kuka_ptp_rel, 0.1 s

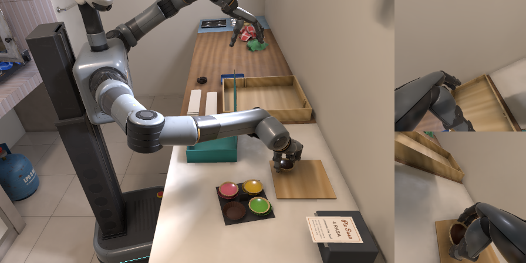R joints 45 87 -55 93 105 -41 -21, 611 -417 33, 2 2 -100, 86 50 2, 51, tips 17 13 124, 27 81 125, 6 81 125, -13 40 64. L joints 108 43 -68 74 -101 87 -126, 606 -24 336, 0 0 -100, -100 0 0, 96, tips 17 13 122, 29 -106 123, 6 -107 125, -18 -107 121. Torso joints 557. Base. Camera 226 -1103 712, 11 81 -57, 98 -19 -8

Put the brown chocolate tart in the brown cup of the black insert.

R: PTP_REL {A1 0.43, A2 1.19, A3 0.84, A4 0.74, A5 0.67, A6 -1.17, A7 0.30}
R: GRIP(35.1)
R: SET_index({index_x 0.0, index_y -1.2, index_z -0.5})
R: SET_middle({middle_x 0.0, middle_y -1.0, middle_z -0.4})
R: SET_ring({ring_x 0.0, ring_y 0.0, ring_z -1.0})
